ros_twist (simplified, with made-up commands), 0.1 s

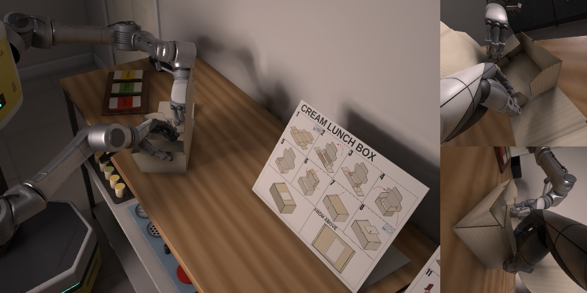R 667 -97 74, 71 17 -68, -7 98 17, 62, tips 12 12 134, 18 92 134, 4 88 135, -11 89 131. L 665 84 42, 1 0 -100, -8 100 0, 0, tips 18 -43 121, 20 -56 123, 7 -49 68, -11 -46 60. Base. Camera 929 -1181 920, -8 79 -60, 99 10 0

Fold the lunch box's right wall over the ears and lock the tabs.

right_twist: {linear: {x: -0.005, y: -0.004, z: 0.014}, angular: {x: 0.33, y: 0.54, z: 0.13}}
right_gripper: {position: 0.061}
right_thumb: {thumb_x: 0.000, thumb_y: 0.000, thumb_z: 0.000}
right_index: {index_x: 0.000, index_y: 0.000, index_z: 0.000}
right_middle: {middle_x: 0.000, middle_y: 0.000, middle_z: 0.000}
right_ring: {ring_x: 0.000, ring_y: 0.000, ring_z: 0.000}
left_twist: {linear: {x: 0.000, y: 0.000, z: 0.000}, angular: {x: 0.00, y: 0.00, z: 0.00}}
left_gripper: {position: 0.000}
left_thumb: {thumb_x: 0.000, thumb_y: 0.000, thumb_z: 0.000}
left_index: {index_x: 0.000, index_y: 0.000, index_z: 0.000}
left_middle: {middle_x: 0.000, middle_y: 0.000, middle_z: 0.000}
left_ring: {ring_x: 0.000, ring_y: 0.000, ring_z: 0.000}
cmd_vel: {linear: {x: 0.000, y: 0.000}, angular: {z: 0.00}}
